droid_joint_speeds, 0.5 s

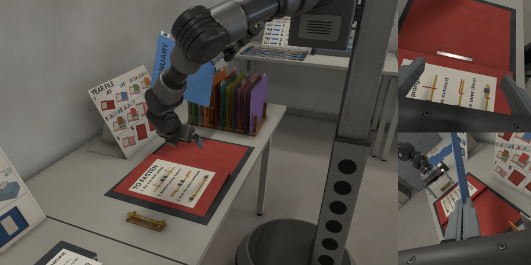R joints 63 48 -103 114 2 0 79, 469 -67 325, 26 91 -33, 87 -37 -33, 0. L joints 67 59 -122 86 -17 31 -149, 415 339 145, -1 -71 -71, -100 1 0, 110. Torso joints 915. Base. Camera -40 1306 690, 35 -83 -43, -92 -39 1

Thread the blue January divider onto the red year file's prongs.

[-0.57, -0.24, 0.07, 0.30, 0.49, -0.68, 0.00, 1.00, 0.00, 0.00, 0.00, 0.00, 0.00, 0.00, 0.00, 0.00, 0.000, 0.000, 0.000, 0.000]
